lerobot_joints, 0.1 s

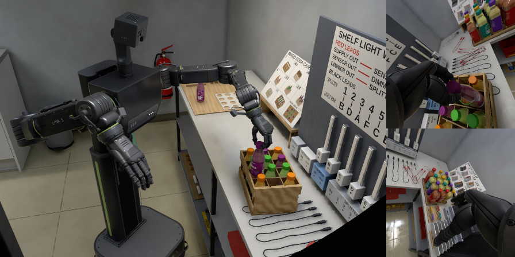R joints 154 71 -127 89 98 -79 14, 500 -443 1251, 0 0 -100, 100 -1 0, 81, tips 13 -10 103, 18 89 104, 3 90 105, -11 90 102, -24 88 86. L joints 97 35 -90 88 70 -64 44, 631 104 1079, 2 -2 -100, -97 26 -2, 23, tips 13 -18 104, 20 -54 105, 5 -53 105, -8 -36 47, -18 -35 42. Torso joints 741. Base. Camera 1002 -915 1806, -48 71 -52, 83 55 -1
{"right_j1.pos": 153.7, "right_j2.pos": 71.5, "right_j3.pos": -127.2, "right_j4.pos": 88.6, "right_j5.pos": 98.5, "right_j6.pos": -78.5, "right_j7.pos": 14.0, "right_grip.pos": 100, "right_thumb_x.pos": 12.6, "right_thumb_y.pos": -10.4, "right_thumb_z.pos": 103.3, "right_index_x.pos": 17.7, "right_index_y.pos": 89.0, "right_index_z.pos": 104.3, "right_middle_x.pos": 3.3, "right_middle_y.pos": 89.6, "right_middle_z.pos": 105.3, "right_ring_x.pos": -10.5, "right_ring_y.pos": 89.9, "right_ring_z.pos": 102.2, "right_little_x.pos": -23.6, "right_little_y.pos": 87.9, "right_little_z.pos": 85.8, "left_j1.pos": 96.6, "left_j2.pos": 34.8, "left_j3.pos": -90.0, "left_j4.pos": 88.2, "left_j5.pos": 70.0, "left_j6.pos": -64.1, "left_j7.pos": 43.9, "left_grip.pos": 29, "left_thumb_x.pos": 12.9, "left_thumb_y.pos": -17.8, "left_thumb_z.pos": 104.5, "left_index_x.pos": 19.9, "left_index_y.pos": -54.4, "left_index_z.pos": 105.1, "left_middle_x.pos": 4.9, "left_middle_y.pos": -52.9, "left_middle_z.pos": 105.5, "left_ring_x.pos": -8.1, "left_ring_y.pos": -35.9, "left_ring_z.pos": 46.7, "left_little_x.pos": -18.3, "left_little_y.pos": -35.1, "left_little_z.pos": 42.4, "t1.pos": 741.4, "forward.pos": 0.0, "left.pos": 0.0, "turn_left.pos": 0.0}

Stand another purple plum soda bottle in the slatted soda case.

{"right_j1.pos": 153.7, "right_j2.pos": 71.5, "right_j3.pos": -127.3, "right_j4.pos": 88.7, "right_j5.pos": 98.4, "right_j6.pos": -78.5, "right_j7.pos": 14.1, "right_grip.pos": 100, "right_thumb_x.pos": 12.5, "right_thumb_y.pos": -10.3, "right_thumb_z.pos": 103.3, "right_index_x.pos": 17.8, "right_index_y.pos": 89.0, "right_index_z.pos": 104.3, "right_middle_x.pos": 3.3, "right_middle_y.pos": 89.6, "right_middle_z.pos": 105.3, "right_ring_x.pos": -10.6, "right_ring_y.pos": 89.9, "right_ring_z.pos": 102.2, "right_little_x.pos": -23.7, "right_little_y.pos": 87.8, "right_little_z.pos": 85.8, "left_j1.pos": 93.6, "left_j2.pos": 35.2, "left_j3.pos": -92.4, "left_j4.pos": 89.0, "left_j5.pos": 66.7, "left_j6.pos": -60.4, "left_j7.pos": 46.1, "left_grip.pos": 11, "left_thumb_x.pos": 13.7, "left_thumb_y.pos": -31.8, "left_thumb_z.pos": 101.5, "left_index_x.pos": 19.3, "left_index_y.pos": -46.8, "left_index_z.pos": 102.4, "left_middle_x.pos": 5.4, "left_middle_y.pos": -46.6, "left_middle_z.pos": 102.6, "left_ring_x.pos": -8.2, "left_ring_y.pos": -35.6, "left_ring_z.pos": 46.9, "left_little_x.pos": -17.9, "left_little_y.pos": -34.7, "left_little_z.pos": 42.8, "t1.pos": 742.0, "forward.pos": 0.0, "left.pos": 0.0, "turn_left.pos": 0.0}
